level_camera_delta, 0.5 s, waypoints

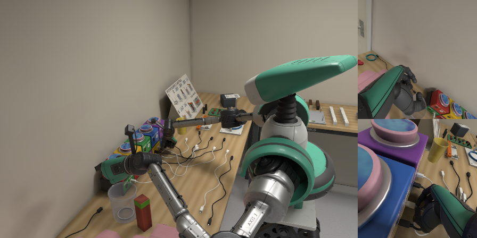R -127 869 1398, -40 91 -8, 42 26 87, 0, tips 16 38 106, 19 53 108, 7 45 62, -10 43 56, -22 42 51. L -247 537 794, -21 46 86, 93 -17 32, 15, tips 18 -26 107, 17 -68 107, 6 -43 74, -10 -40 67, -21 -39 60. Base. Camera 895, -2 43 90, 100 4 0

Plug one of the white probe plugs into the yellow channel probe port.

R515477498500497502513t502489500i497515499m500499512r500497509l501498507 L500500499500500500501t500500500i500500500m500501500r500500500l500499500 B500500500
